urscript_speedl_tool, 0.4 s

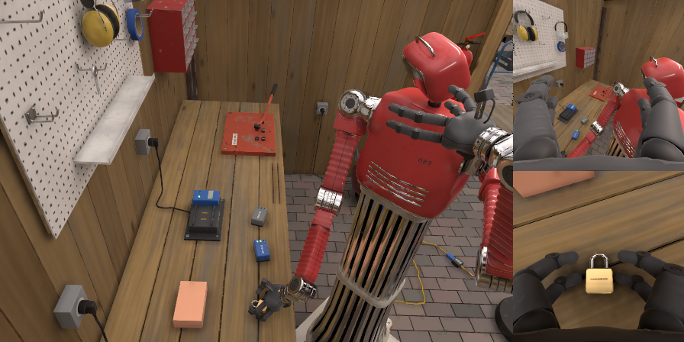R 50 1259 779, -61 76 23, 35 0 94, 51, tips 18 -34 132, 18 33 132, -18 33 132, -18 -33 133. L 358 365 680, -39 7 92, 91 -11 39, 126, tips 18 74 147, 18 -74 147, -18 -74 147, -18 74 147. Camera 1274, 2 63 78, 100 -4 0

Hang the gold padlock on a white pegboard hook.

speedl(in_tool([0.000, 0.000, 0.000, 0.00, 0.00, 0.00]), a=5) # right
rq_move(182) # right
set_thumb([0.000, 0.022, -0.004]) # right
set_index([0.000, -0.021, -0.005]) # right
set_middle([0.000, -0.021, -0.005]) # right
set_ring([0.000, 0.020, -0.004]) # right
speedl(in_tool([0.000, 0.000, 0.000, 0.00, 0.00, 0.00]), a=5) # left
rq_move(0) # left
set_thumb([0.000, 0.000, 0.000]) # left
set_index([0.000, 0.000, 0.000]) # left
set_middle([0.000, 0.000, 0.000]) # left
set_ring([0.000, 0.000, 0.000]) # left
